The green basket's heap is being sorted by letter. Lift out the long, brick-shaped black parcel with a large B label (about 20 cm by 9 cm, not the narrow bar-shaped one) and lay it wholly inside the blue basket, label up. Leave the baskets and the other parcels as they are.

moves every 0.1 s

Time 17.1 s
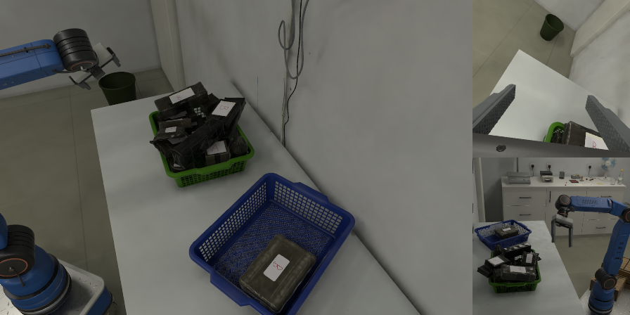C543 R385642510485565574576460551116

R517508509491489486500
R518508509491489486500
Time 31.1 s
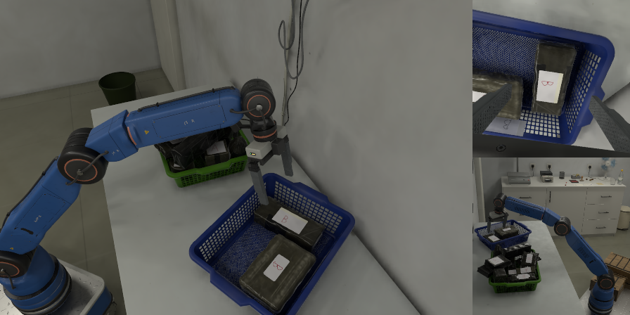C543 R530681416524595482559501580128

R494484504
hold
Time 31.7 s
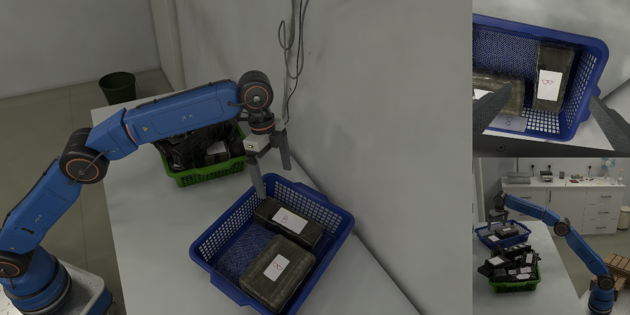C543 R528677417524595482559501580128

hold
hold
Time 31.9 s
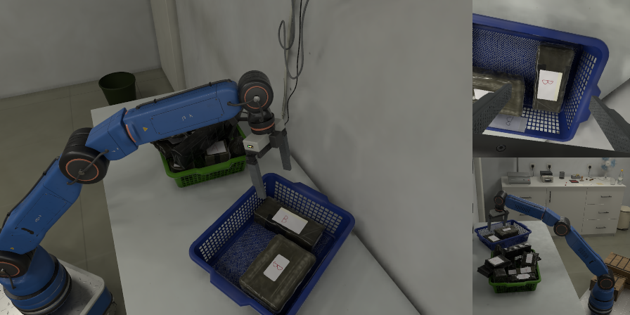C543 R528677417524595482559501580128

hold
hold
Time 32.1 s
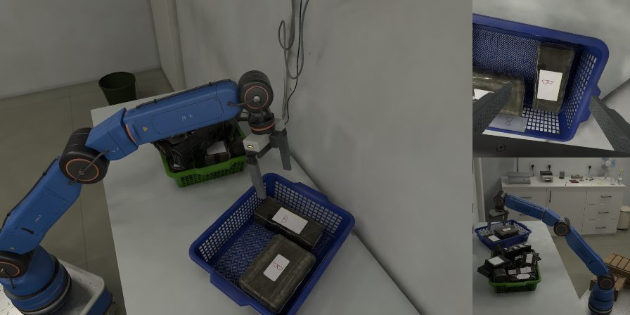C543 R528678417524595482559501580128

done
